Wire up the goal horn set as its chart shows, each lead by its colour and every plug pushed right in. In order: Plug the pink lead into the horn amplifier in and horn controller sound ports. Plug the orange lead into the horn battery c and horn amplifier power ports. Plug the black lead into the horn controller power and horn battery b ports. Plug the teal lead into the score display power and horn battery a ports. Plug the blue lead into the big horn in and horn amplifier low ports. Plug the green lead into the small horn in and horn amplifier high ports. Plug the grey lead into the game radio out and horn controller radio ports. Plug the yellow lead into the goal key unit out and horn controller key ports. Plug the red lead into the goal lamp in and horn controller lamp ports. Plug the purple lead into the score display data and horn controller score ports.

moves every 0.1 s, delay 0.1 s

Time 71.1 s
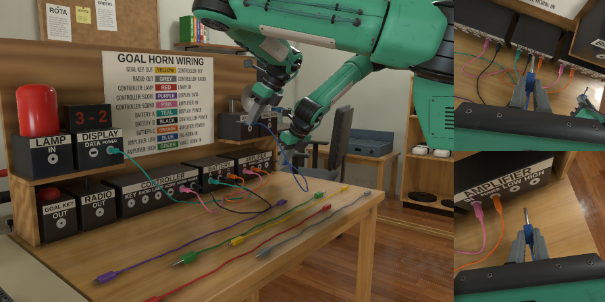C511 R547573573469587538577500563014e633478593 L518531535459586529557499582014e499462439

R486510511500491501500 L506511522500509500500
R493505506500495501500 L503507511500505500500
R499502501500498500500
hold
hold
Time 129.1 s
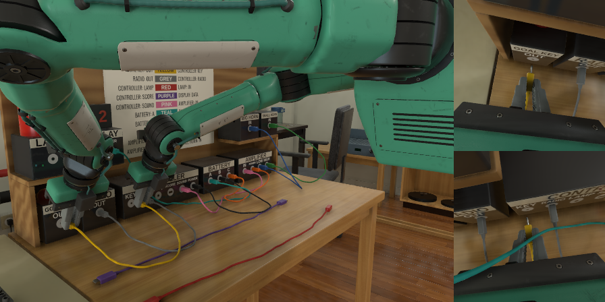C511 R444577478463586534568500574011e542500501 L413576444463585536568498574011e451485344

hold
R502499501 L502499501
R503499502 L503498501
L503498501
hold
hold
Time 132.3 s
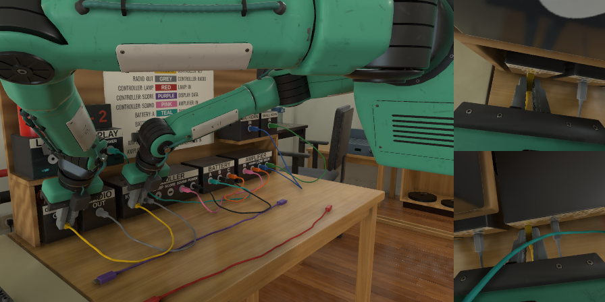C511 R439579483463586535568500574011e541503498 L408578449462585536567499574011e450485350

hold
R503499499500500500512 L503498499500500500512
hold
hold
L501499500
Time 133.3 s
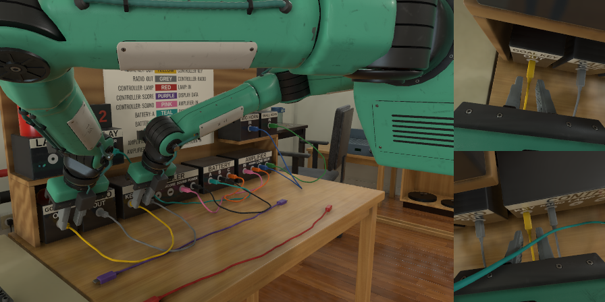C511 R445577478462586535567500574023e542500501 L414575444462585536567499574023e451485345

R533486472 L533486471
R535487473500501499500 L533486472500499500506
R537488473499502499506 L533488471500496500500
R541490473499505500514 L532491471500491500510
R545494475500509500500 L530494472500487500500e509501481
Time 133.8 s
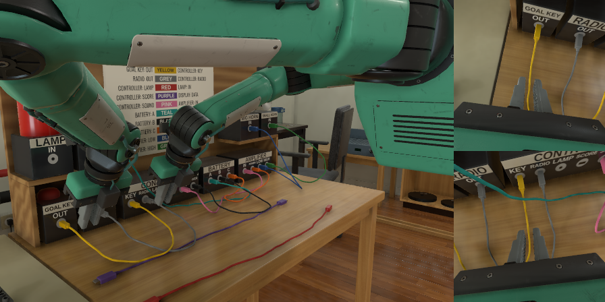C511 R462571464463586535569500573021e545495507 L430569428461585534564499577021e458484326

R548497481500513499500 L527496476499484500500
R550499490500516499500 L522497479499482500500
R552500502500517499500 L520499481500481500500
R553500512500518500500 L518499482500481500500
R552500520500519500500e515509523 L518499483500481500500
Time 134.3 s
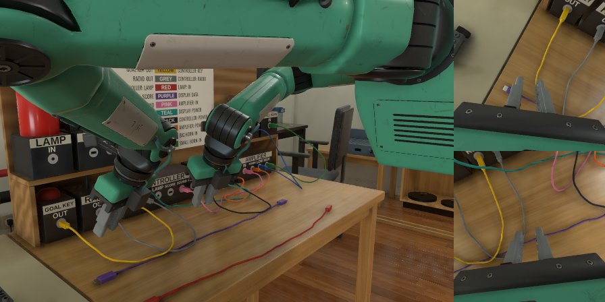C511 R487570458473586543584500554022e546495510 L442568416453586521538498592021e461485320

R552500525500520499500 L518498483500481500500
R552500527500519499500 L518498483499481500500
R552499526500519499500e516492523 L518499483499481500500e496500508
R552500526500519499500e513479520 L518499483499481500500e496500508
R552500527501520499500e514477520 L518498482500481501500e496500507
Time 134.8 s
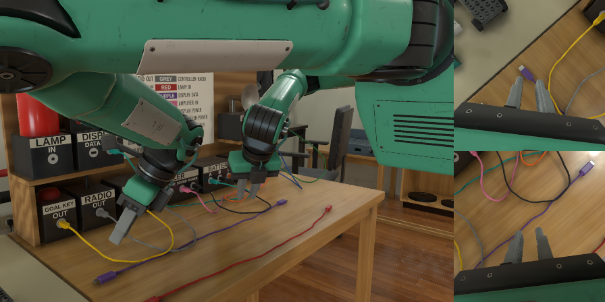C511 R513569470488586549597500523022e555496523 L451568408449586504505499600021e461487321

R552500526500520499500e519488522 L518499482500481500500
R552499526500519499500e521484524 L518500483499481500500
R553500527500519499500e524486525 L518502484499481500500
R552500527500519499500e528494525 L517505485499481500500
R551502525500519500500 L516507485500481500500
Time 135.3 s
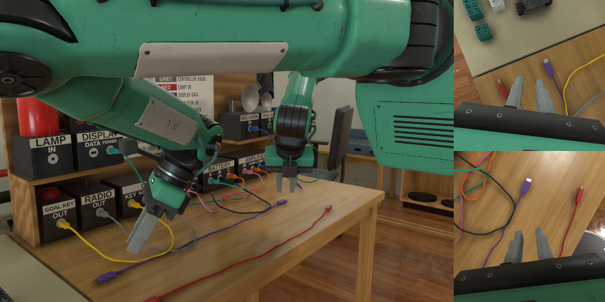C511 R540570484505586550599500489022e565487535 L460569398451586486471499596021e459488324

R550505524500519500500 L517510485500481500500
R546509522500518499500 L517511485500482500500
R541513520500516499500 L516510485499482500500
R534515516500514499500 L514509487499484500500
R526514512501511500500 L512508490499486500500
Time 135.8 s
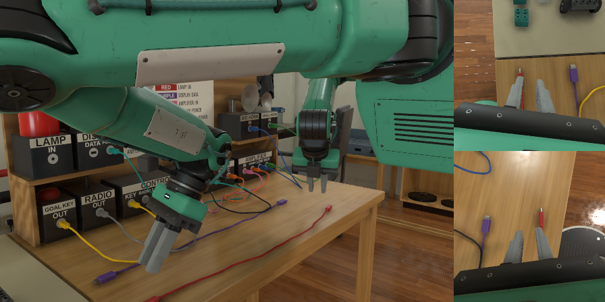C511 R563574495520587546591500460022e582490548 L467575391459586470441500581021e457491328

R516509508501507500500 L508505493500491500500
R508504503 L504502496500496500500
hold
hold
hold
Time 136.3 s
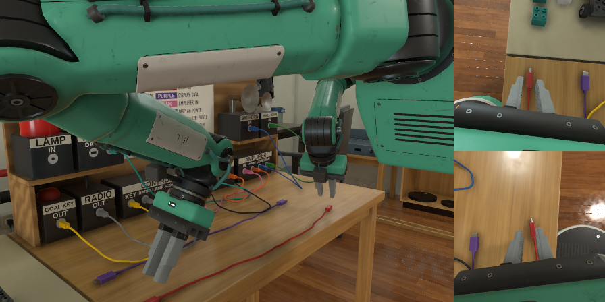C511 R568577497525586545588500452022e589494551 L470577388463586466432500574021e457493329

R503505502 L500504500500497500500
R506511503500501500500 L498511499500494501500
R507516503 L497515499500493501500
R506517503499501500500 L498516499500494500500
R505516502 L499515499500496500500
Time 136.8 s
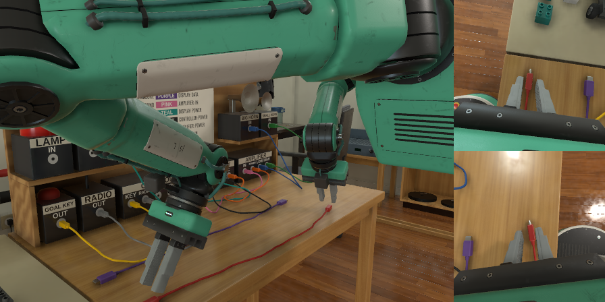C511 R570582498525586544587499451022e590496551 L469582388465586463427500568021e457494330

R503513501500501501500 L501512500
R502510499 L501509500
R501507500 L501507500
R501504500500500500500
R501501500
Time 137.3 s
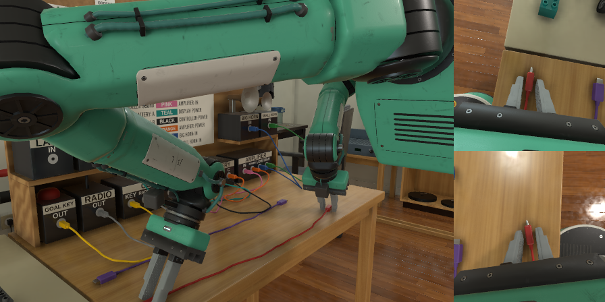C511 R571588499525586544587500450022e591500551 L468588388466586462425500566021e456497333

hold
R501501500500500500478 L501500500500500500478
hold
hold
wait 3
R499492500499499500500 L502490501
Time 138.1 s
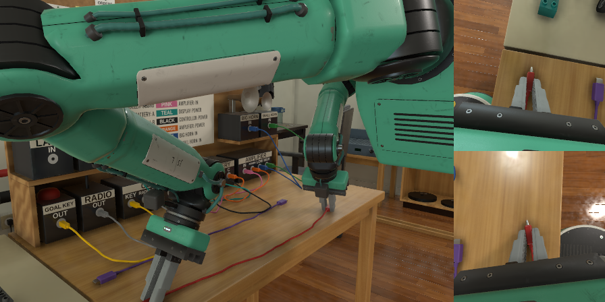C511 R570588499525586544587500450011e590500550 L468588388466586462425500566011e456497333

R495482501499497500500 L501480504500502499500
R487472505500494500500 L496472511500505500500
R480469509500491500500 L491470517500509500500
R470470510500486500500 L485470523500513500500
R464474507500483500500e486470495 L481472525500517500500
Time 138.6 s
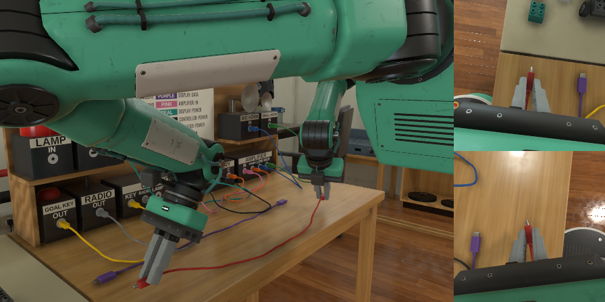C511 R565579501522586545591499458011e590492551 L466578392464587465430500572011e456494332

R459480497501482500500 L479473524500519500500e498486504
R456486487501481501500 L479474522500519500500e499485503
R454493478500481501500 L479475521500519500500e500486499
R454498474500481501500 L480478519500519500500e501488496
R454499472500481500500 L480478519501519501500
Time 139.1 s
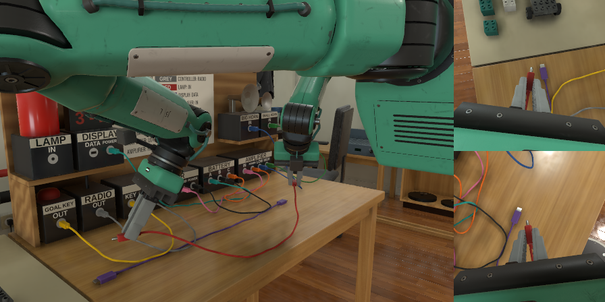C511 R543570498506586550599500488011e577482544 L455564404455587478457500590011e455487332

R453499471500481500500 L480478520501519500500
R454499472500481501500 L480479520500519500500
R454500472500481501500 L479479520500519500500
R453499472500481501500 L479480520501519500500
R453499473499481501500 L479479520501519500500
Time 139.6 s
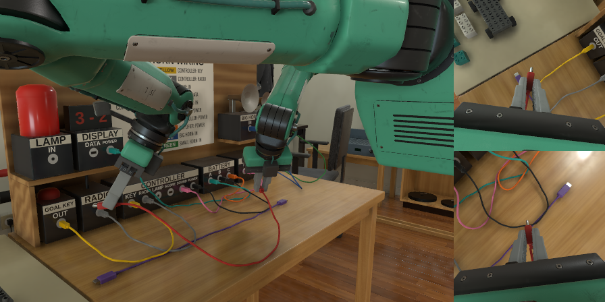C511 R518570483489586550598499522011e561482530 L444554414450586495490500600011e457482329

R453499477499481501500 L480479520501519500500
R453499485500481501500 L480479520500519500500
R454499498500481501500 L480479520500519500500
R455499511500481501500 L480479520500519500500
R456499522500482500500 L481479520501519500500
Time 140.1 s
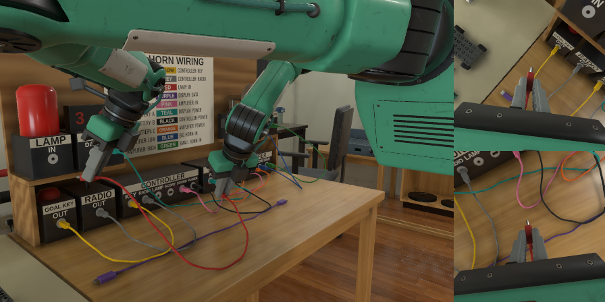C511 R493570474473586544585499553011e552481520 L433543425451586513525499597011e458479326

R456500528500484500500 L480480521501519501500e499493504
R458502530499489501500 L479484521500519500500e498491505
R460506530499493501500 L478488522500518500500
R465510528500496501500 L477496522500516500500
R469513524 L478503522501513500500
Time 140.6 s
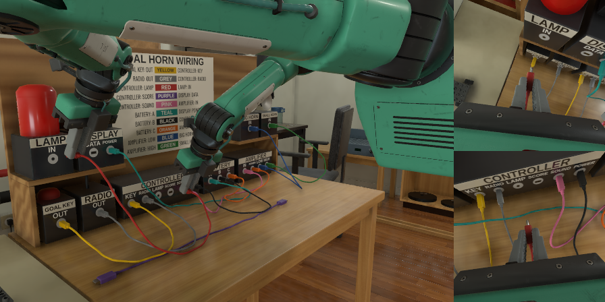C511 R470571487464586535569499572011e553482522 L421535435458586529555499583011e457476328

R477514519500499501500 L482509518501509500500
R485512514 L487510513500506501500
R493506508 L493505507
L499501503
hold
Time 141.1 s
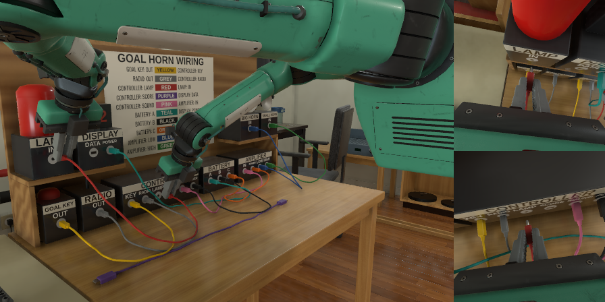C511 R458577495462586535567500574011e551488519 L412538444462586535567499574011e455477335

hold
hold
R498502504 L499501502
R496504505 L497504504
R495505505 L496504504
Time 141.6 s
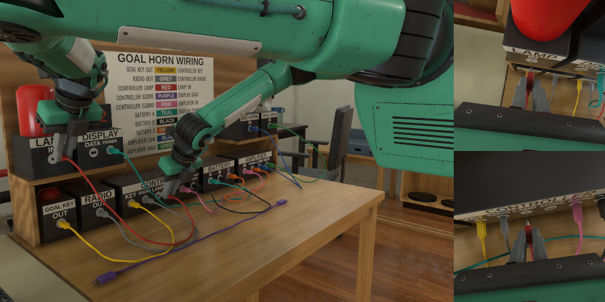C511 R458577496462586535568500574011e551489519 L412538444462586535567499574011e454477335

R496503505 L496503503
R498502504 L497501503
R498501503 L498501503
R498500502 L499499503
R499499503 L498500503
